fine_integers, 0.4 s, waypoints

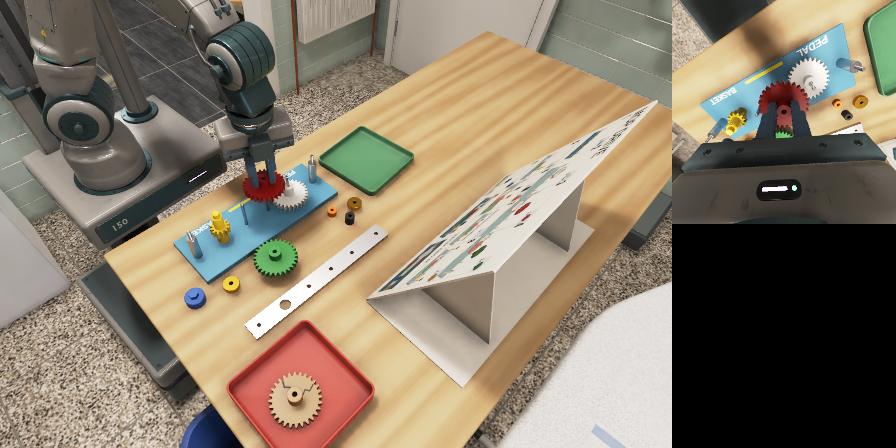R 448 124 99, -1 2 -100, 44 90 1, 19. Base. Camera 885 -177 617, -41 47 -78, 74 68 1
44780,12428,9942,-7053,-30508,-209,1874,0,0,0

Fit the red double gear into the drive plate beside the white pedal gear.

44812,12445,6423,-7172,-30495,-236,0,-7,4,-2
